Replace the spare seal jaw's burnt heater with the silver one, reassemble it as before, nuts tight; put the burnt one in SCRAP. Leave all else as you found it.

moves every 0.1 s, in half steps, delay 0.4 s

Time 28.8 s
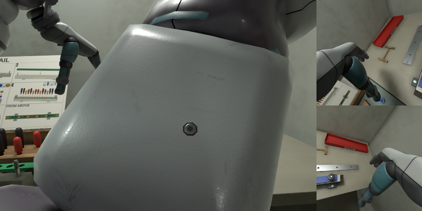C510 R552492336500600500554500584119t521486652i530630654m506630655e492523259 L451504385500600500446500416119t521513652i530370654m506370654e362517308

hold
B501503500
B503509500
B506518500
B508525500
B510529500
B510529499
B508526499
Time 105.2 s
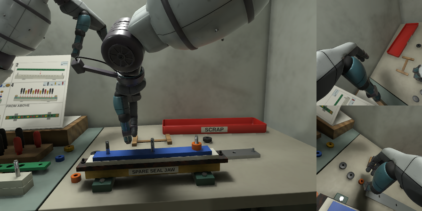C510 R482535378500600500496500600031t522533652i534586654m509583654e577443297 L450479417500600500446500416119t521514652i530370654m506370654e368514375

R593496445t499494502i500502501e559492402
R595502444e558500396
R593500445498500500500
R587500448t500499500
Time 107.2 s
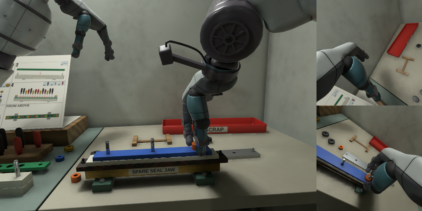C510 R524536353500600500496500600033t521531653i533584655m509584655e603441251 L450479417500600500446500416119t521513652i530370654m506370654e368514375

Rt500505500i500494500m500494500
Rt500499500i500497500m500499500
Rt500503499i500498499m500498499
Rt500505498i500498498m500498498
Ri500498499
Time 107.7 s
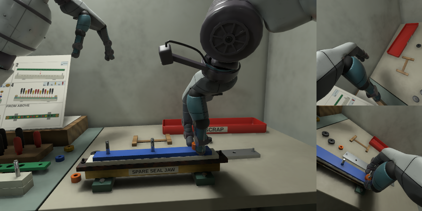C510 R524536353500600500496500600023t521536653i533579655m509579655e603441251 L450479417500600500446500416119t521513652i530370654m506370654e368514375

R500490500t500505499i500497500m500497499
R500470500t501506499m500496499
R502454500t501506499i499497499
R506448501t501507498i499496498m500497499e496464485
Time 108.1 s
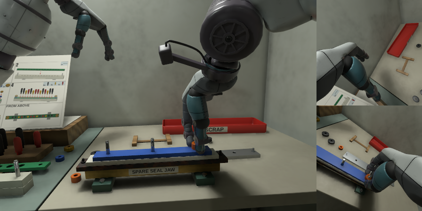C510 R524536353500600500496500600018t521539653i534576654m509577654e603441251 L450479417500600500446500416119t521513652i530370654m506370654e368514375

R520458503t501508498i499495498
R540476504t501508498m500498499
R566492504t501508498i499494498
R588500505m500498500e512502447
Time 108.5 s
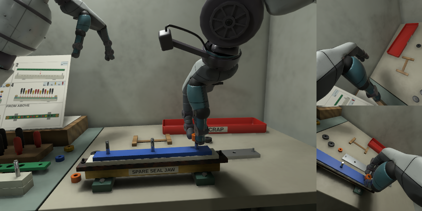C510 R524529353500600500496500600014t521540652i534576654m509574653e603438250 L450479417500600500446500416119t521513652i530370654m506370654e368514375

R592502506t501508498e509502451
R576504503i499494499e508506461
R548516503e505512482
R524538502e504518499
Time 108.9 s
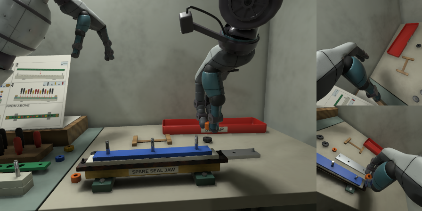C510 R535524354500600500496500600013t521541652i534576654m509573653e604435243 L450480417500600500446500416119t521513652i530370654m506370654e368514375

R508562501t501509498i499493498m500497499e504530513
R502580500e506542517
R500588500e505548521
R500586500500500500500
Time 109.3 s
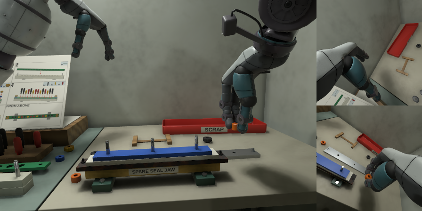C510 R548527355500600500496500600013t521541652i534576655m509573653e606436235 L450479417500600500446500416119t521513652i530370654m506370654e368514375

R500570500
R500550498
R498528498i499492498m499497499
hold
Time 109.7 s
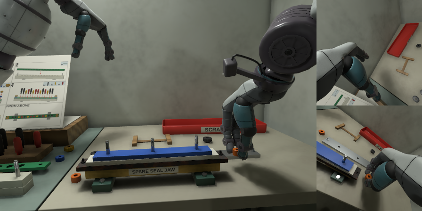C510 R549543355500600500496500600012t521541653i534576655m509572653e607443238 L450479417500600500446500416119t521513652i530370654m506370654e368514375

R498508498
hold
hold
Rt501505499i499497499m500499500
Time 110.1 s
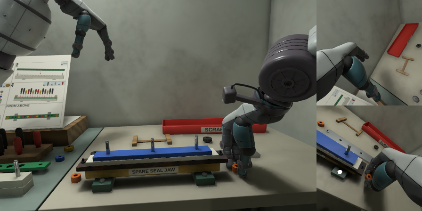C510 R549552355500600500496500600012t521541653i534575654m509572653e608451240 L450479417500600500446500416119t521513652i530370654m506370654e368514375

Rt500501500i500501500m500501500
Rt500499500
Ri500501500
Rt500498500i500501500m500501500
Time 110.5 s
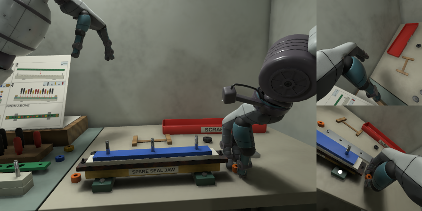C510 R549552355500600501496499600012t521541653i534574654m508572653e608451240 L450479417500600500446500416119t521513652i530370654m506370654e368514375

Ri500502500m500502500
Rt501494500i500507500m500506500
Rt501488501i500512501m500511501
Rt501482501i500516501m500513501
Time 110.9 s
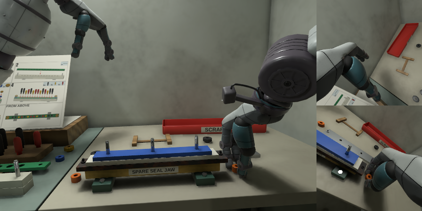C510 R549552355500600500496500600013t521540653i534575654m508573653e608451240 L450479417500600500446500416119t521513652i530370654m506370654e368514375

Rt501478501i500520501m501512501
Rt501481500i500519500m501508500
Rt501486499i500515499m500505500
Ri500510500m500504501
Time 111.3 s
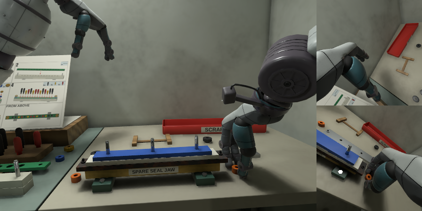C510 R549552355500600500496500600021t521538652i533579654m508580654e608451240 L450479417500600500446500416119t521513652i530370654m506370654e368514375

Rt500502501m500503501
Rt499507501i500497501m500502501
Ri500495501
Rt499507500
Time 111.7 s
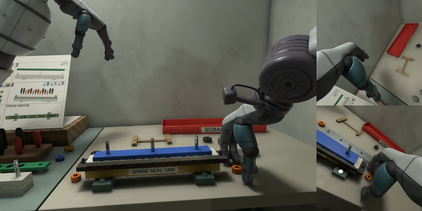C510 R549552355500600501496499600061t522514652i533600653m509591654e608451240 L450479416500600500446500416119t521513652i530370654m506370654e368514375

Rt500506500
Rt500505500i500495500
Rt500505500
Ri500495500
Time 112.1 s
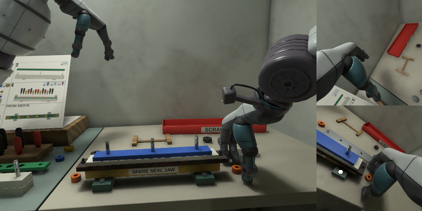C510 R549552355500600501496499600058t522517653i533600654m509592654e608451240 L450479417500600500446500416119t521513652i530370654m506370654e368514375

Ri500495500
Ri500498500m500499500
Rt500508499i500496500m500497499
Rt501512498i500494499m500495498
Rt501512498i500493499
Rm500498500
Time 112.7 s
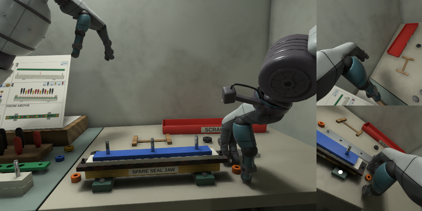C510 R549552355500600501496499600054t521520653i533597655m509592655e608451240 L450479417500600500446500416119t521513652i530370654m506370654e368514375

Rt500501500m500501501
R501494496t499490502i500498501m500505502
R501474496e498474500
R502446500e497458495 Le498498500
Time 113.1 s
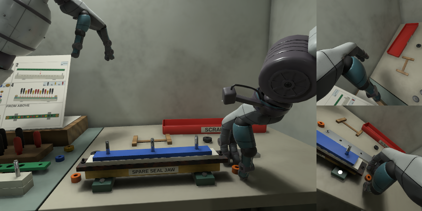C510 R549552355500600501496499600039t522532652i534595654m509588653e608451240 L450479417500600500446500416119t521513652i530370654m506370654e368514375

R500424502m500501500e496448487
R500416500e494450485
R500412500e495452481
R498422500e494458485
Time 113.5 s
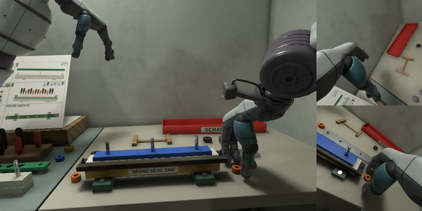C510 R549550355500600500496500600046t522526653i534592655m509592655e608450239 L450479417500600500446500416119t521513652i530370654m506370654e368514375

R492444499e495470491
R476466500e495478503
R455484501e492484523
R432496498500500500500e493494535
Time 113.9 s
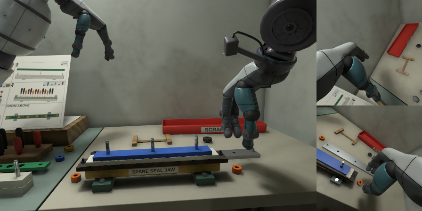C510 R549531355500600500496500600049t521523653i534592655m509593655e607439236 L450479417500600500446500416119t521513652i530370654m506370654e368514375

R410500496502500500500e491498547
R396500494e485496562
R391500496502500500500e479498574
R391500496502500500500e476500577
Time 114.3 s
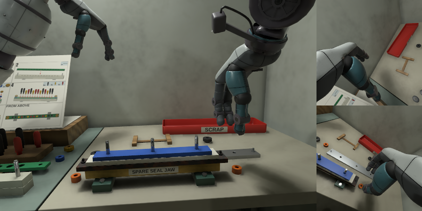C510 R544524355500600500496500600049t521523653i534592655m509593655e606434237 L450479417500600500446500416119t521513652i530370654m506370654e368514375

R391500496502500500500e474502581
R404500496502500500500e473500575
R422502496e474504565
R446512498e480512550
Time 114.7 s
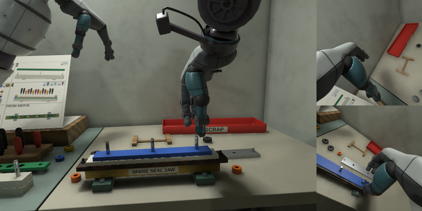C510 R521524354500600501496499600049t521523653i534592655m509593655e603434249 L450479417500600500446500416119t521513652i530370654m506370654e368514375

R468526499e491520533
R486546498e496536524
R496562499e501546518
R500562500502500500500e502544514
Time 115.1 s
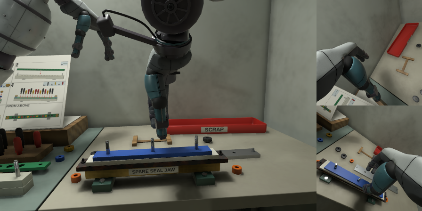C510 R502525353500600502497498600049t521523653i534592655m509593655e597434265 L450479417500600500446500416119t521513652i530370654m506370654e368514375

R500548500
R500524500
R500512498
hold
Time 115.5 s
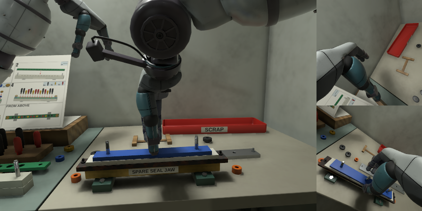C510 R499535353500600502497498600049t521523653i534592655m509593655e595440271 L450479417500600500446500416119t521513652i530370654m506370654e368513375

hold
hold
R500496500
hold
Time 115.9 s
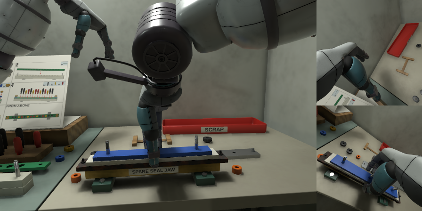C510 R499540353500600503497497600049t521523653i534592655m509593655e595446272 L450479417500600500446500416119t521513652i530370654m506370654e367513375

hold
hold
R500500500t500503500i500497500m500498500
R498500498t500506500i500494500m500495500
Ri500494500m500495500
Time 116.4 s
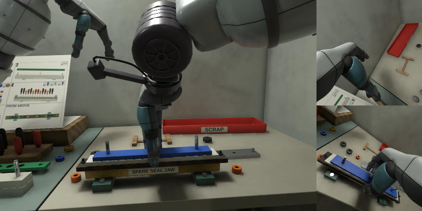C510 R499539352500600503496497600049t521523653i534592655m509593655e595445272 L450479417500600500446500416119t521513652i530370654m506370654e367513375

Rt500505500i500493500m500495500
Rt500504500i500493500m500495500
Rt500499500i500493500m500495500
Rt500499500i500499500m500495500
Rt500507499i499495499m500498499
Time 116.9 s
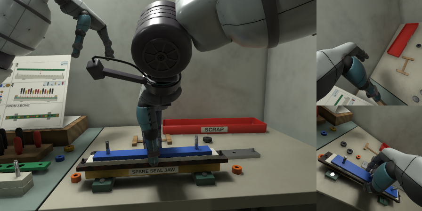C510 R499539352500600503496497600039t521528653i534587655m509588655e595445272 L450479417500600500446500416119t521513652i530370654m506370654e367513375

Rt501518496i499491497m500495497
Rt502527493i498486496m500491496
R500498500t502528492i498485495m499489496
R500492500
R500484500500498500500i498484495
